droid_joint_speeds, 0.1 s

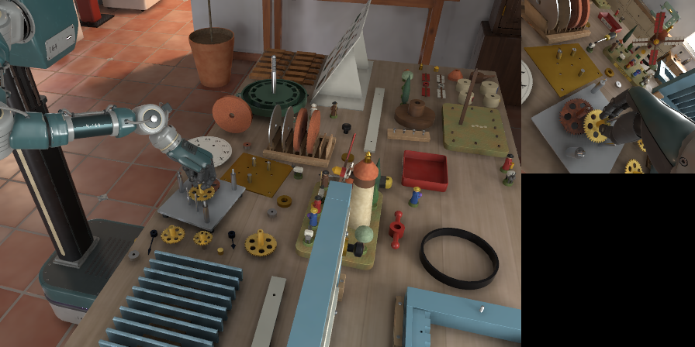R joints 67 56 -87 103 45 -51 51, 573 -189 878, 0 -1 -100, 98 18 -1, 5, tips 15 36 125, 24 56 126, 6 55 126, -9 40 59, -21 40 54. Torso joints 732. Base. Camera 968 -1025 1622, -21 76 -62, 97 25 -2

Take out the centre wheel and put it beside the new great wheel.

[0.23, 0.07, 0.13, 0.16, 0.30, -0.27, -0.15, 1.00, 0.000, 0.000, 0.000, 0.000, 0.000, 0.000, 0.000, 0.000, 0.000, -0.009, 0.010, -0.001, -0.004, 0.008, -0.010, 0.000, 0.000, 0.000, 0.00]
